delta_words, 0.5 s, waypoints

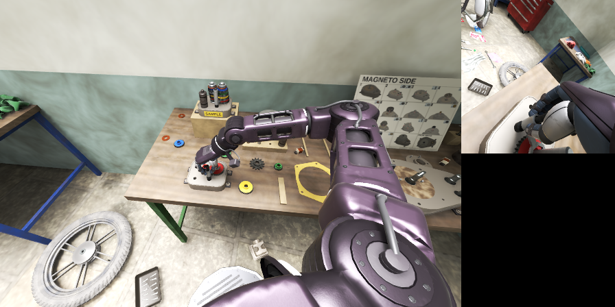R -81 470 331, 0 100 4, -100 0 -2, 10, tips 13 26 104, 20 48 105, 6 49 105, -8 35 47, -18 35 43. Base. Head -29 49. Camera 559, 0 75 66, 100 0 0

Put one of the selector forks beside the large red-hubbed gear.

R left 1 down 7 close 10t501514495i499493497m499493497r500500500l500500500 B500500500
